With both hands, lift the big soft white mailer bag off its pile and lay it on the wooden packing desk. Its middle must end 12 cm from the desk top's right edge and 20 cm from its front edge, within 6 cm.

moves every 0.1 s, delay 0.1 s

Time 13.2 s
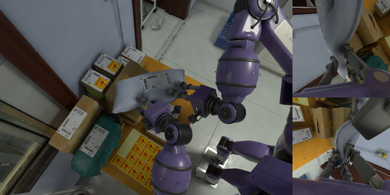C569 R531695337440557556464418544011e584622376 L494697327453558567530582450017e516697210

R523501530497513499500e519494515 L521497551498514500500
R522502531497513499500e519500518 L522498551498513499500
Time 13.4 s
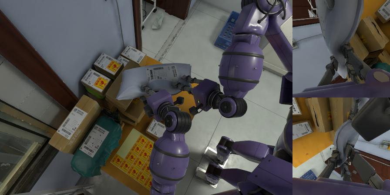C569 R536695344447558561469419550011e588618378 L499697339460559570524580446017e513697221

R521505531497513499500e518504518 L523501551498513499500
R521507530497513499500e518505517 L523503551498514500500
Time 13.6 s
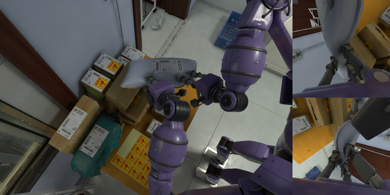C569 R541695352453560565474421555011e593618382 L503697350468561572519579441017e512697231

R521510529497512499500e519497512 L524507549498513501500
R521514528497512500500e516499510 L524511547498512500500
